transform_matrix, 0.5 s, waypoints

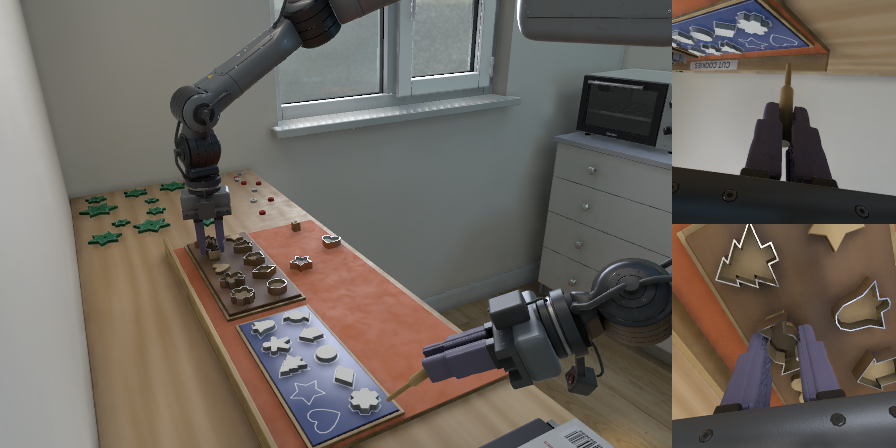R 514 -496 47, 0 0 -100, -97 25 0, 26. L 428 125 131, 67 -58 -46, 66 75 1, 11. Base. Camera 744 485 499, -44 -81 -39, -88 48 -3
right matrix: -0.254 -0.967 0.002 0.514 -0.967 0.254 -0.001 -0.496 0.000 -0.002 -1.000 0.047; gripper: 0.026
left matrix: -0.345 0.658 0.669 0.428 0.308 0.753 -0.582 0.125 -0.887 0.006 -0.462 0.131; gripper: 0.011
base: 0.000 0.000 0.000

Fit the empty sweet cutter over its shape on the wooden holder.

right matrix: -0.254 -0.967 0.002 0.513 -0.967 0.254 -0.002 -0.497 0.001 -0.002 -1.000 0.046; gripper: 0.000
left matrix: -0.344 0.660 0.668 0.428 0.309 0.752 -0.583 0.125 -0.887 0.006 -0.462 0.131; gripper: 0.000
